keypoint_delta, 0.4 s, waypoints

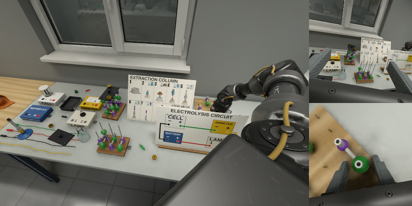R 435 703 610, 34 86 39, 76 0 -65, 46. L -534 288 84, 43 7 90, 90 0 -43, 110. Base. Head -38 44. Camera 742, 0 69 72, 100 0 0

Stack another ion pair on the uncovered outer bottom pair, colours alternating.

R500500500516500487484500515 L500500500 B500500500 E501500
